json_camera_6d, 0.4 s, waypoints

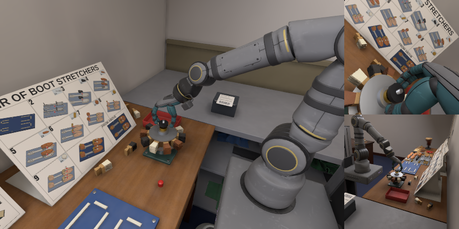R -27 27 623, -5 85 53, -91 -26 33, 42, tips 13 12 104, 20 67 106, 5 67 105. Base. Camera 486, 6 -85 -53
{"arm": {"position": [-0.027, 0.027, 0.623], "rotation": [-0.422, 0.460, -0.781, -0.905, -0.262, 0.335], "gripper": 0.042, "thumb": [0.013, 0.012, 0.104], "index": [0.020, 0.067, 0.106], "middle": [0.005, 0.067, 0.105]}, "base": [0.000, 0.000, 0.000]}

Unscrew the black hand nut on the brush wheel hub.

{"arm": {"position": [-0.029, 0.027, 0.623], "rotation": [-0.937, 0.136, -0.321, -0.344, -0.509, 0.789], "gripper": 0.042, "thumb": [0.012, 0.012, 0.104], "index": [0.020, 0.067, 0.105], "middle": [0.005, 0.067, 0.105]}, "base": [0.000, 0.000, 0.000]}
